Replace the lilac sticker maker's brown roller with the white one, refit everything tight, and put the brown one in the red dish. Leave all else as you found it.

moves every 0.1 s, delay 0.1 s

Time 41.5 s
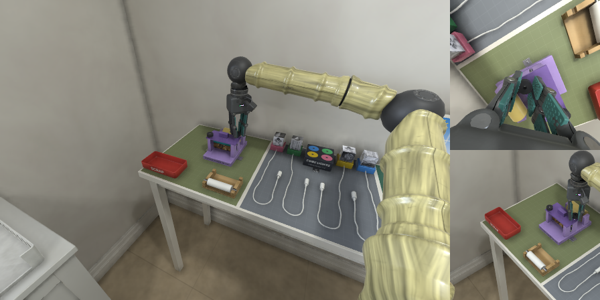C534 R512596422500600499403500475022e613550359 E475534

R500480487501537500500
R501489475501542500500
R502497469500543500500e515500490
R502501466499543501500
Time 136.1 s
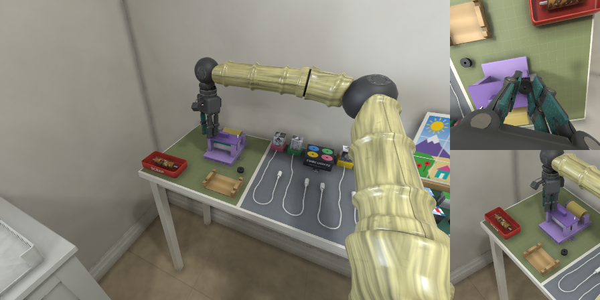C534 R484598424500600500448500585022e590544369 E475534

R500500499500551500500
R500500499500551500500e500494498
R500500499500551500500
R500500499500551500500
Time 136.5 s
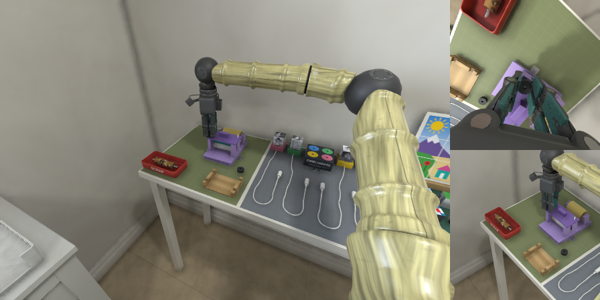C534 R484598424500600500522500597022e590541368 E475534

R500500499500552500500
R500500499500552500500e499493498
R500500499500551500500
R500500499500551500500
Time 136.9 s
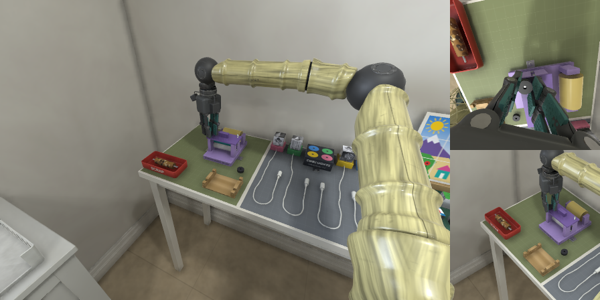C534 R484598424500600500585500553022e589538367 E475534

R500500499500551500500
R500500499500551500500e498492497
R500500499500551500500
R500500499500552500500
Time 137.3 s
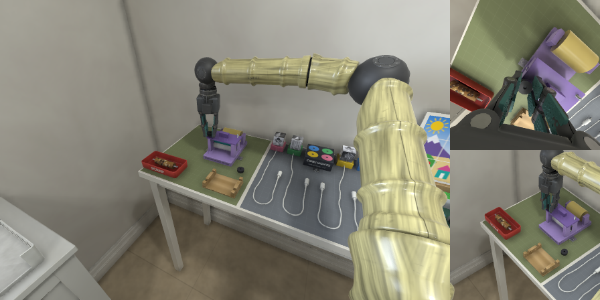C534 R484598424500600500598500478022e588533365 E475534

R500500499500551500500
R500500499500551500500e498491497
R500500500500551500500
R501500500500551500500
